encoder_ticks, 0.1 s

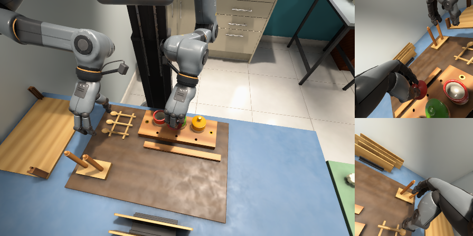R joints 49 47 -76 121 22 -93 106, 509 -76 184, 0 0 -100, 93 -36 0, 72, tips 17 2 124, 28 91 124, 6 91 125, -13 40 67. L joints -8 13 -20 126 8 -76 3, 472 161 149, 1 1 -100, -94 34 0, 8, tips 17 -34 124, 25 -60 124, 6 -57 125, -13 -42 56. Torso joints 814. Base. Camera 785 184 631, -55 -2 -83, -4 100 0
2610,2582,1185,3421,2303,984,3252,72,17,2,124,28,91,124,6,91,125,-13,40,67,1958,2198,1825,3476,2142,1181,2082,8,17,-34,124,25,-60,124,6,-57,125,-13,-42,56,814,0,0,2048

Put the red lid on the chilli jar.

2610,2581,1183,3420,2301,985,3252,72,16,2,124,28,90,124,6,91,125,-13,41,66,1916,2199,1733,3529,2062,1168,2151,0,18,-46,120,25,-54,123,6,-50,122,-13,-42,56,815,0,0,2048
